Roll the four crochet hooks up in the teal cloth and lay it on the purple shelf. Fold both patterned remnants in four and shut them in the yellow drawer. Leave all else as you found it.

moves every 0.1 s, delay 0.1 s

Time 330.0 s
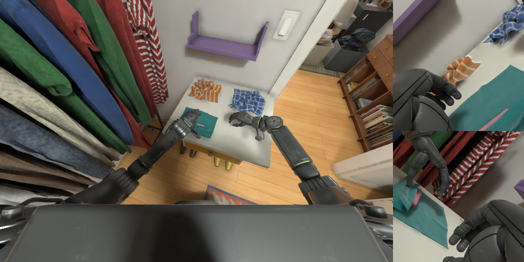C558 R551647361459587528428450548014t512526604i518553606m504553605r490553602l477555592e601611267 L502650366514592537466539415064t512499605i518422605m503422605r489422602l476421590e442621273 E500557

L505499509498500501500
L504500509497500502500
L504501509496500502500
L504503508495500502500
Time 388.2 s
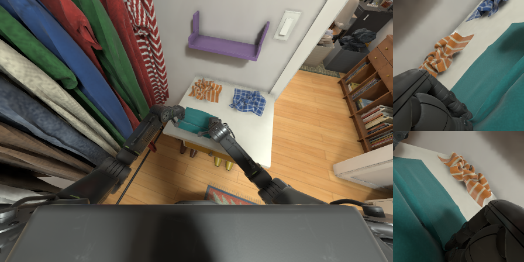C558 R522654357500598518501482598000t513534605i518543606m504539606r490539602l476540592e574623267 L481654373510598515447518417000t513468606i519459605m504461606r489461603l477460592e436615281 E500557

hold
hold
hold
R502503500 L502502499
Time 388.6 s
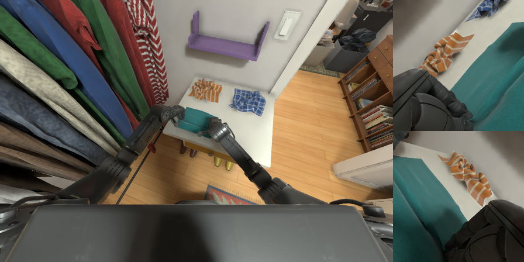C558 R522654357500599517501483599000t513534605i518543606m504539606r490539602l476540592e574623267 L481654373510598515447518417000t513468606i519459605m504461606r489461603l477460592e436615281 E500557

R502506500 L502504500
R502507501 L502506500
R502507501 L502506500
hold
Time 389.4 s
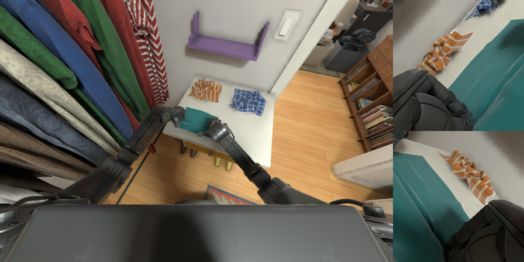C558 R522656358500599517501483599000t513533605i518543606m504539606r490539602l476540592e574623267 L481656374510598515447518417000t513468606i519459605m504461606r489461603l477460592e437615281 E500557

hold
Rt501511496i499494498m500499499r500502501l500503500 L502501500t501485495i498507497m499502498r500498500l499498500
R502502500t500498499i499506500m499510500r499508501l498512502 L502502500t500499499i499494501m499490501r499490501l497490502
R502503502t500484500i500519501m499521501r499522501l498522501 L503503501499500501500t500515499i500482501m499479500r498477501l499476501
R502504503499500500500t500478500i500522500m500524501r500527501l501525499 L503503502t500521499i500479500m501478500r500477500l501475500
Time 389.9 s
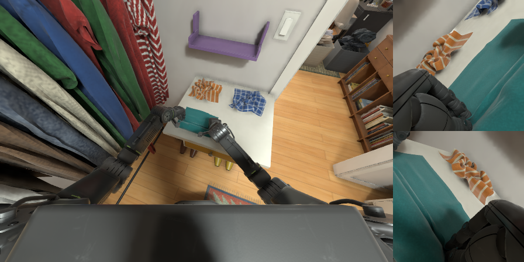C558 R522656358500599517501483599000t513533604i518545606m503544606r489543603l475547593e574623268 L481656374510598515447518417000t512467605i518455606m503456606r489456603l475454593e437615281 E500557

R501503504t500481500i500519499m500515499r500519499e489496513 L503503504499500501500t500520499i499482499r501485499
R502503505498500500500i499510498m501509498r501508498l502508499e492495515 L504503505499500501500t500511499i499489499m500490499r502491499l502492498
R503503506r501503499l501503499e493494517 L504503506499500501500t500504500r501495499l501497499
R503502508t500499500m500503500e493494518 L505502508499500501500t500502500
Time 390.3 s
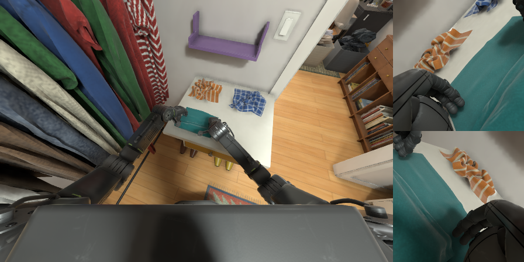C558 R522657359500599516501484599040t513512604i518566606m503565605r489566602l477568592e574622270 L482657376509599514447516417039t513487604i517435605m503436605r490435603l477432592e438614283 E500557

R504503510499500501500r500501500e491494517 L506502509499500501500m500499500
R504502511 L506502510499500501500
R506500512497500500500 L507498512498500502500
R506496514496500500500 L508494514497500502500
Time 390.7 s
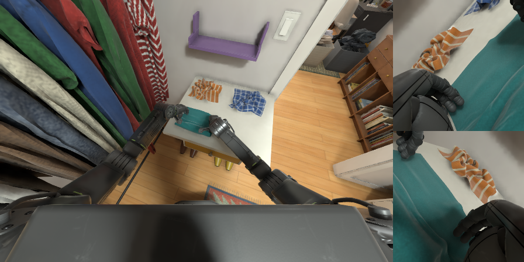C558 R523657364500599514501486599043t513511604i517567605m503567605r489567602l477568591e575620275 L483657380507599512447514417043t513489604i517433605m503434605r490433602l477432592e442611288 E500557

R507493515496500500500 L509490516496500503500t500499500
R506490516496500501500 L509490516496500503500
R506492515495500501500 L509492515496500503500
R507494515495500500500 L508495515496500503500
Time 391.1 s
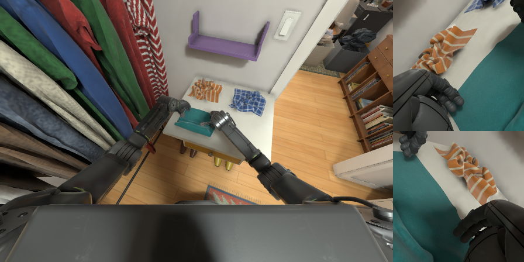C558 R525654369499600508501492600042t513512605i517567605m503567605r489567602l477568591e574617280 L486654386504600507446508416042t513488604i517433605m503434605r490433602l477432592e447606295 E500557

R507497515495500500500 L507497515496500503500
R507499515495500500500 L507499515496500503500
R506500513496500500500 L506499513497500502500
R505500509497500500500 L506500509497500502500
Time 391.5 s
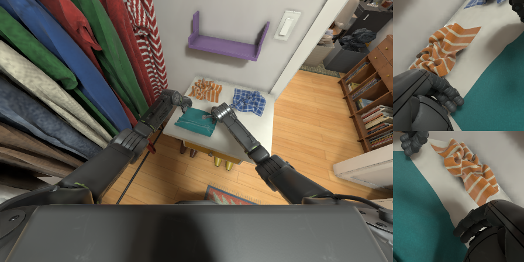C558 R527654374500600502501498600042t513512605i517567605m503567605r489567602l477568591e572614285 L487654391501600502446502416042t513488604i517433605m503434605r490433602l477432592e454598302 E500557

R503500505498500500500
hold
L502500499
hold
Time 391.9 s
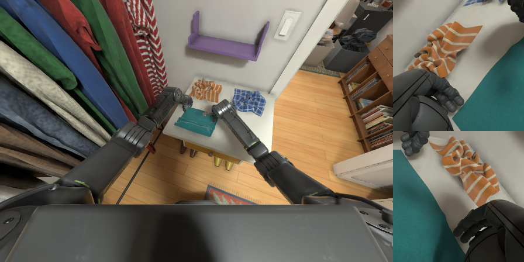C558 R527653376500600500501500600042t513512605i517567605m503567605r489567602l477568591e571613287 L488653392500600500446500416042t513488604i517433605m503434605r490433602l477432592e456595304 E500557

hold
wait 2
R502503499 L501502499
R502505500 L501504499
R501507501 L502506500501500500500
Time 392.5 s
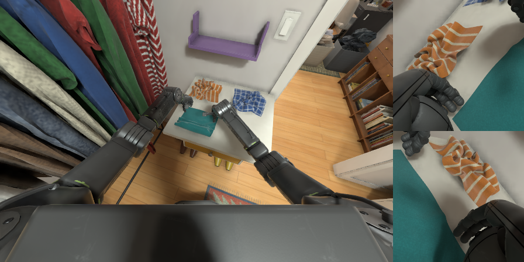C558 R527654376500600500501500600042t513512605i517567605m503567605r489567602l477568591e571613287 L488654392500600500446500416042t513488604i517433605m503434605r490433602l477432592e456595304 E500557

R501508502 L503508501
R501509503 L503509501501500499500
R502510502 L503509500
R501508501 L502508500
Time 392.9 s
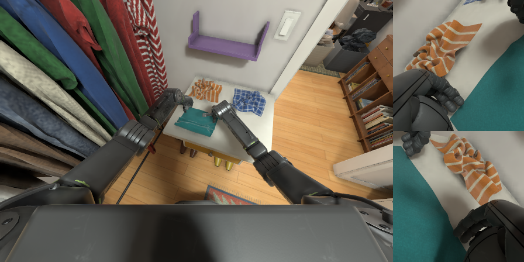C558 R527656377500600500501500600042t513512605i517567605m503567605r489567602l477568591e570613288 L489656393501600501446501416042t513488604i517433605m503434605r490433602l477432592e458594305 E500557

R501507500 L502506499
R501505500 L501505499
R501504499
L501502498
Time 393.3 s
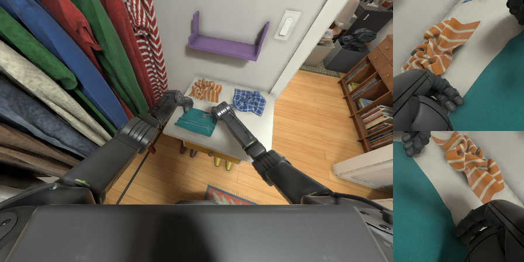C558 R527658377500600500501500600042t513512605i517567605m503566605r489567602l477568591e569613288 L489658394501600501446502416042t513488604i517433605m503434605r490433602l477432592e461592306 E500557

hold
Ri501500500
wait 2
Rt500505500i500495500m500495500r500495500l500494500 L501502498t500495500i500505500m500505500r500505500l500504500
R501503498 L501502497
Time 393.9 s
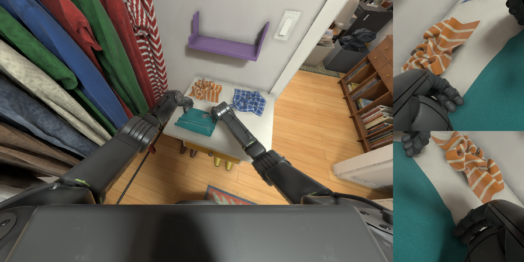C558 R527658378500600500501500600042t513512604i518566605m503566605r489567602l477568591e569613288 L489658394501600501446502416042t513488604i517433605m503434605r490433602l477432592e461592306 E500557

R501503496t500505500i500495500r500495500l500494500 L500502496i500505500m500505500r500505500l500504500
R502503495t500505500i500495500m500495500r500495500l500494500 L499502496t500496500i500505500m500505500r500505500l500504500
R502503495r500495500l500494500 L499502496t500496500i500505500m500505500r500505500l500504500
R502503495t500504500i500495500m500496500r500495500l500495500 L499502495t500496500i500505500m500505500r500505500l500504500
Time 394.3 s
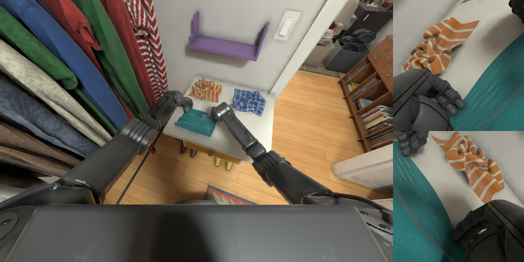C558 R527658377500600500501500600029t513518605i518560605m503559605r489559602l477559591e570613288 L488658393501600501446502416029t513483604i517441605m503441605r490441602l477438592e459594305 E500557

R502503495t500504500i500495500m500496500r500495500l500495500 L499502495t500496500i500505500m500505500r500505500l500505500
R502503495t500504500i500495500m500496500r500495500l500496500 L499502495t500496500i500505500m500505500r500505500l500505500
R502503495t500504500i500495500m500496500r500495500l500495500 L499502495t500497500i500506500m500505500r500505500l500505500
R502503495t500505500i500495500m500496500r500495500l500496500 L499502495t500497500i500506500m500505500r500505500l500506500
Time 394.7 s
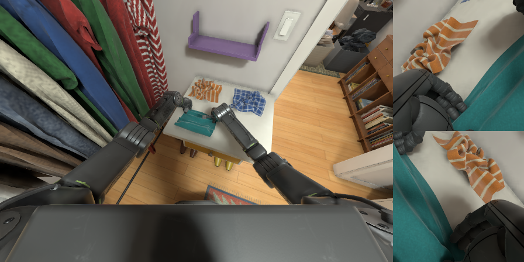C558 R527658376500600500501500600021t513522604i518555605m503555605r489554602l477554591e570614287 L488658392501600501446502416020t513479604i517446606m503447605r490446602l477443592e458596304 E500557

R502503495i500495500m500496500r500495500l500496500 L498502495t500496500i500506500m500505500r500505500l500506500
R502503494t500505500i500494500m500496500r500495500l500496500 L498502495i500506499m500505500r500505500l500506500
R502503494t500505500i499493500m500495500r500495500l500496500 L498502495t500496500i500507499m500505500r500505500l500506500
R502503494t500505500i499493499m500495500r500495500l500495500 L498502495t500496500i500506500m500505500r500505500l500506500
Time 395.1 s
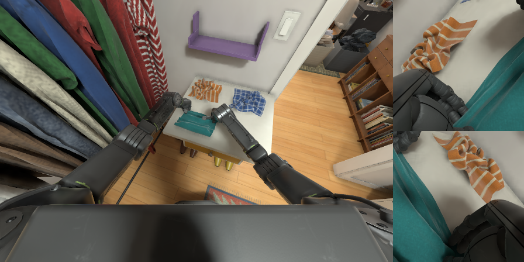C558 R527658374500600501501499600010t513528605i518550606m503550605r489547602l477548591e571614285 L487658391501600502446502416007t513474604i518454605m503454605r490453602l476451592e455598302 E500557

R502504495t500505500i499492499m500495500r500494500l500495500 Lt500497500i500505500m500505500r500505500l501506500
R502504496t500505500i500492499m500495500r500494500l500495500 L499502496t500497501i500506499m500505500r500505500l501506500
Rt500505500m500495500r500494500l500495500 Lt500496500i500506498m500505500r500505500l500505500
Rt500505500i500492498m500495500 Lt500495500m500505500r500504500
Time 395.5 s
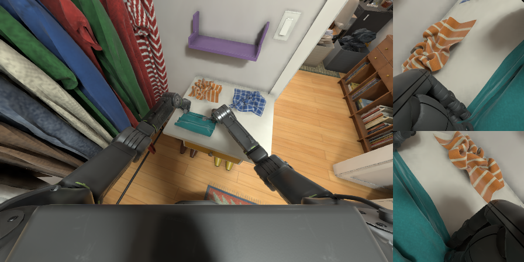C558 R527658373500600501501499600000t513532605i518545606m503544605r489540603l476542592e571615285 L487658390501600502446502416000t513470605i518458606m503459606r490459602l477458592e454599302 E500557

Rt500506500i500497499m500495500l501498500 Lt500494500
Ri499495498m500499499 Lt500495499m500502499
Rt500509497i499491497m500497499 Lt500490497i499507497m501504498
Rt501513495i498489496m501496498 Lt501485494i498510496m501505497
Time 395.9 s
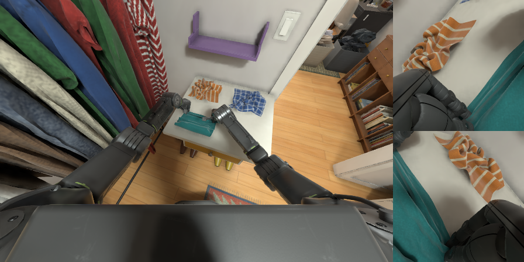C558 R527658373500600500501500600000t513534606i518545606m503542606r489538603l477540592e571615285 L486658390501600502446502416000t513470605i519457606m503460606r490461602l476460592e454599302 E500557

Rt501517494i498486495m501494498
Rt501517494
hold
Lt501485495i499510496
R502503498 L500501499
R502501498501500500500 L500500498501500500500
R501499497 L500497497
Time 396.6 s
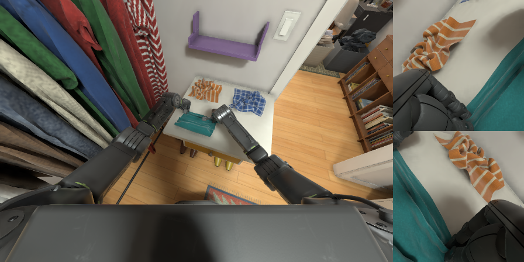C558 R527658373500600500501500600000t513533606i518543606m503541606r489538602l477540592e572615285 L486658390501600501446502416000t513470605i518458606m503461606r490461602l476460592e454600301 E500557

R501496496502500500500 L500494496
R501493495 L500491495501500500500
R501491495502500500500 L500490494
R500491495502501500500 L500490493501500499500
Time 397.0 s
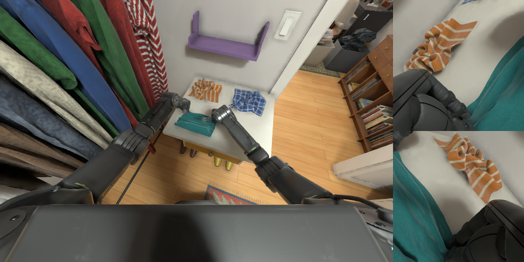C558 R527657372500600502501498600000t513533606i518543606m503541606r489538602l477540592e572615283 L486656389501600503446503416000t513469605i518458606m503461606r490461602l476460592e452601299 E500557

R499491493502501500500 L500490492502500498500
R499491492503500501500 L498490491
R499490491503500501500 L497490490502500498500
R498491490503500500500e495501500 L498490489502500499500
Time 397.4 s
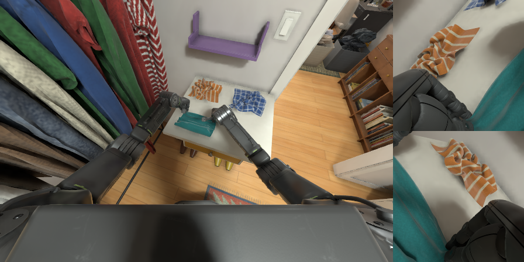C558 R526653370500600505501495600000t513533606i518543606m503541606r489538602l477540592e574617281 L485652386503600505446506416000t513469605i518458606m503461606r490461602l476460592e447605296 E500557

R498491490503500500500 L498490488503500499500
R498492489503500500500 L498491488503500498500
R498493488503500500500 L497493487503500498500
R497495487503500500500 L497494486502500498500
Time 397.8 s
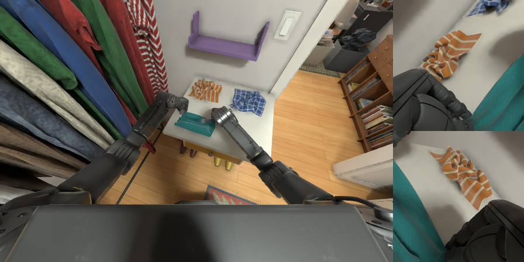C558 R525649367500600509501491600000t513533606i518543606m503541606r489538602l477540592e576617279 L484649383505600508446509416000t513469605i518458606m503461606r490461602l476460592e444607293 E500557

R497496487504500500500 L496496485502500498500
R497496487504500500500 L496495486503500498500
R497496486504500500500 L496495486503500498500
R497497486 L497497486503500498500
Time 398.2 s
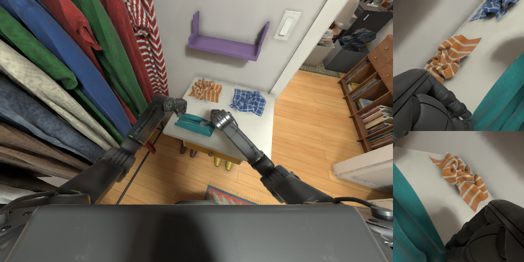C558 R524647363500599513501487599000t513533606i518543606m503541606r489538602l477540592e577619276 L483647379507599511447513416000t513469605i518458606m503461606r490461602l476460592e439611288 E500557

R497499487503500500500 L497499486
R497501487 L497501486502500499500
R497502487502500500500 L497501486502500499500
R497503488502500500500 L497502487
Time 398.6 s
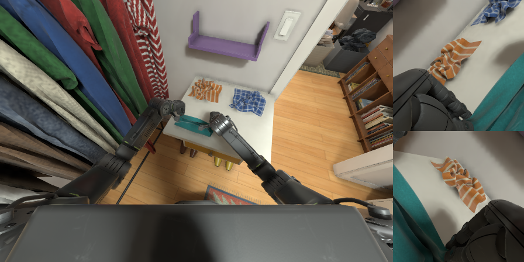C558 R522646359500599517501483599000t513533606i518543606m503541606r489538602l477540592e577620273 L481646375509599515447517417000t513469605i518458606m503461606r490461602l476460592e436613283 E500557

R498503490 L498502489501500499500
R499502493 L499502492
hold
hold
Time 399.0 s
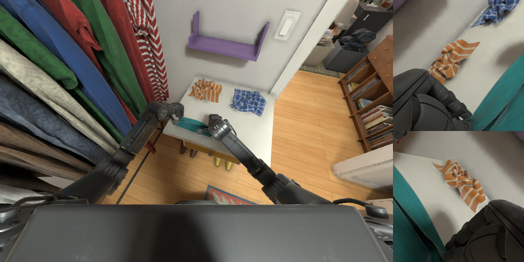C558 R521647356500598519501481598000t513533606i518543606m504541606r489538602l477540592e578621270 L480646371510598516448519417000t513469605i518458606m503461606r490461602l476460592e434615280 E500557

hold
R501502498501500501500 L501501498501501500500
R501502496502500501500 L500501496
R500503493503500500500 L499502493502500499500
R499503491503500500500 L498503491502500498500
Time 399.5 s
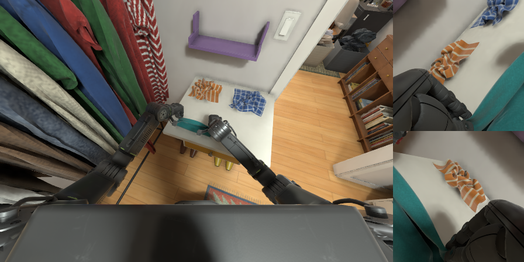C558 R521647355500598520501480598000t513533606i518543606m504541606r489538602l477540592e578622269 L480646371511598517447520418000t513469605i518458606m503461606r490461602l476460592e433615279 E500557

R499504490503500500500 L498504490503500498500
R499504490503500500500 L498504490
R499505491503500500500 L499505490502500499500
R499506492503500500500 L499505491502500499500
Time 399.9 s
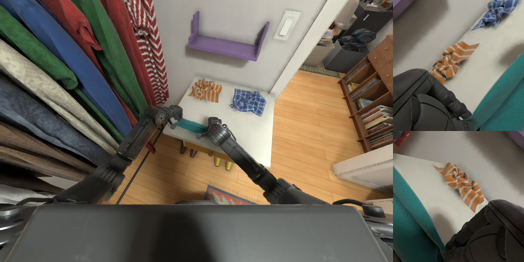C558 R520648352500597523501477597000t513533606i518543606m504541606r489538602l477540592e578623266 L478647368513597520448524418000t513469605i518458606m503461606r490461602l476460592e431617275 E500557

R500506492 L499506492502500498500
R500505493502500500500 L498505492502500499500
R500505494502500500500 L499504493502500499500
R500505495 L500504494
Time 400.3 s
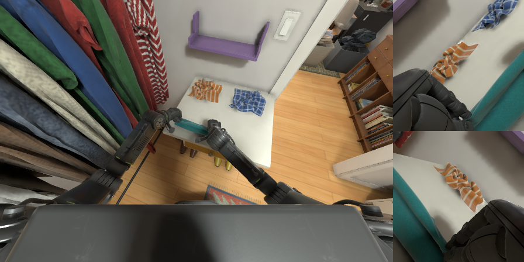C558 R520649350500597526501474597000t513533606i518543606m504541606r489538602l477540592e579624264 L478649366514596522448527419000t513469605i518458606m503461606r490461602l476460592e430618271 E500557

hold
hold
hold
hold
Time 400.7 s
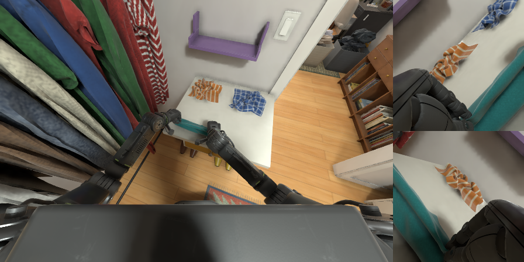C558 R519650349500596527501473596000t513533606i518543606m504541606r489538602l477540592e579624262 L477649364515596523448528419000t513469605i518458606m503461606r490461602l476460592e429619270 E500557

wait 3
L503501498
R502501499
hold
hold
L501500499
L501500498t500493497i499502499m500497500r499493501l499495501
L501499498t499507500i500487501m500483501r499483501l498482501
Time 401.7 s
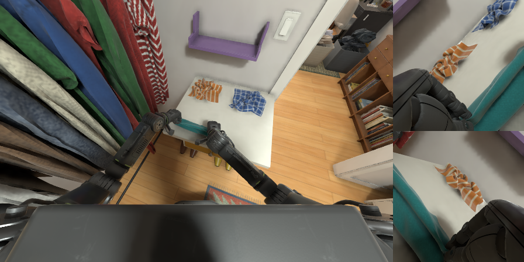C558 R519650349500596527501473596000t513533606i518543606m504541606r489538602l477540592e579624262 L477649364515596523448528419000t513469605i518458606m503461606r490461602l476460592e429619270 E500557

Lt499518499i500481500m500473501r499477500l499476500
Lt500520500i499479500m500479500r500477500l502478499
L502500498t500513500i499485499m500487499r501487499
Lr501494499l502494499
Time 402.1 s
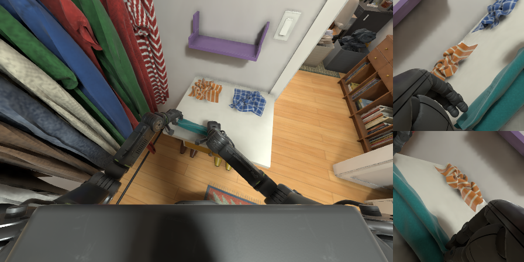C558 R519650349500596527501473596000t513533606i518543606m504541606r489538602l477540592e579624262 L477649364515596523448528419031t513483605i518441606m503438607r489439603l475437593e429619269 E500557

Lm500498499
hold
hold
L502499499
L502497499499500501500
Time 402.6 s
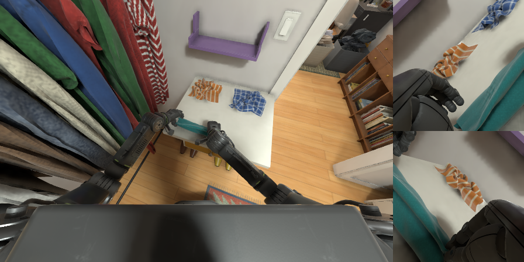C558 R519650349500596527501473596000t513533606i518543606m504541606r489538602l477540592e579624262 L477649364515596523448528419042t513488605i517433605m503433605r490433602l477431592e429619269 E500557

L502494500498500502500
L502492500496500502500
L503491501496500502500
L503491502496500503500
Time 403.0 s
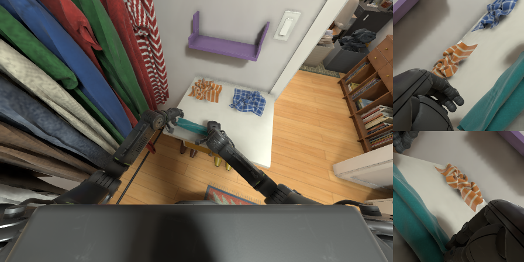C558 R519650349500596527501473596000t513533606i518543606m504541606r489538602l477540592e579624262 L477647364513597521448524418042t513488605i517433605m503433605r490433602l477431592e429618271 E500557

L505494506496499503500
L507495510495498503500
L509497512495498503500
L510497513495498503500
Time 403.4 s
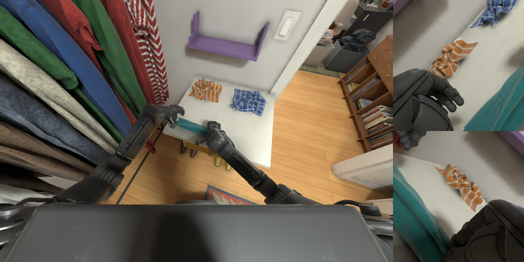C558 R519650349500596527501473596000t513533606i518543606m504541606r489538602l477540592e579624262 L479644367510598516449518416042t513488605i517433605m503433605r490433602l477431592e431617275 E500557

L510497513496497503500
L509498512496497503500
L509499512496497503500
L509501512496498502500
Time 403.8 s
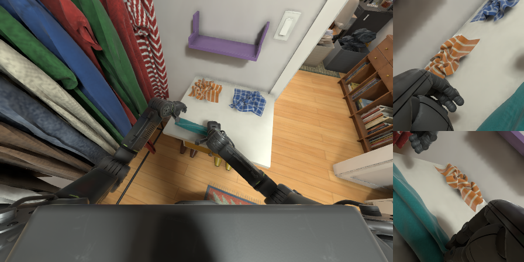C558 R519650349500596527501473596000t513533606i518543606m504541606r489538602l477540592e579624262 L481643371506599510451512414042t513488605i517433605m503433605r490433602l477431592e435614282 E500557

L510503513497498502500
L509504512497498502500
L508504510498498502500
L507503507
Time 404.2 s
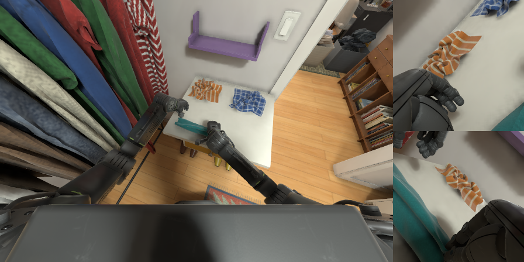C558 R519650349500596527501473596000t513533606i518543606m504541606r489538602l477540592e579624262 L484644376503600506453507412042t513488605i517433605m503433605r490433602l477431592e440612287 E500557

L505502504499499501500
hold
hold
hold
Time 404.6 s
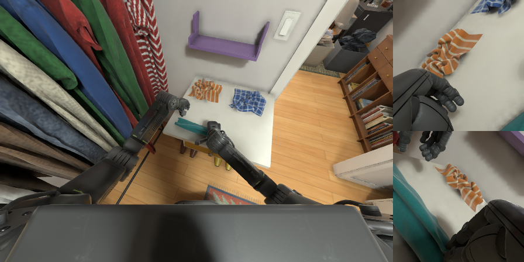C558 R519650349500596527501473596000t513533606i518543606m503541606r489538602l477540592e579624262 L485645377502600505454505412042t513488605i517433605m503433605r490433602l477431592e442610289 E500557

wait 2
Rt501514495i499491497m500497498r500502500l499502500
R501500498t500503498i500501500m500506500r500506500l498507501
Rt500490499i500513501m500516500r499518500l499519501
R501500497t500485499i499513499m500520501r500521500l500520500
R501500498t500484499i499516499m500513499r500516500
Rt500491499i500509499m500506499r501508500
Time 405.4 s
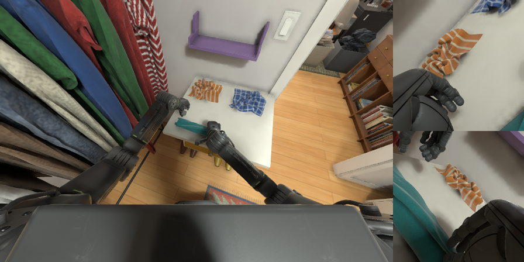C558 R519650349500596527501473596014t513527605i518552606m503555606r489553603l475556593e579624262 L485645377502600505454505412042t513488605i517433605m503433605r490433602l477431592e442610289 E500557

Rt500497500l501503500
Rl501501500
hold
hold
R502500499 L504501497499499501500t500494500i500505500m500505500r500506500l500505500
